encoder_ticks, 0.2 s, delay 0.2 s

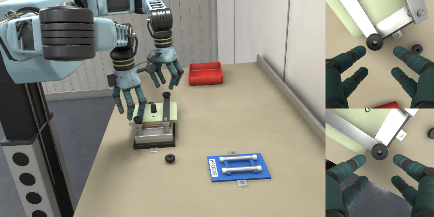R joints 104 52 -112 142 86 -76 144, 295 -140 127, 0 0 -100, 57 -82 0, 37, tips 19 -27 131, 19 27 131, -19 26 131, -19 -26 131. L joints 88 33 -95 113 -94 85 -132, 397 70 126, 0 0 -100, -85 53 0, 38, tips 18 27 131, 19 -27 131, -19 -26 131, -19 26 131. Torso joints 778. Base. Camera 459 -1001 530, -7 90 -42, 99 4 -9
3232,2637,769,3663,3030,1183,3688,37,19,-27,131,19,27,131,-19,26,131,-19,-26,131,3049,2428,967,3336,978,3018,551,38,18,27,131,19,-27,131,-19,-26,131,-19,26,131,778,0,0,2048

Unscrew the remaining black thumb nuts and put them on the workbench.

3233,2639,770,3663,3032,1182,3686,37,19,-27,131,19,26,131,-19,26,131,-19,-26,131,3050,2401,967,3304,976,3016,409,37,18,26,131,19,-27,131,-19,-26,131,-19,27,131,778,0,0,2048
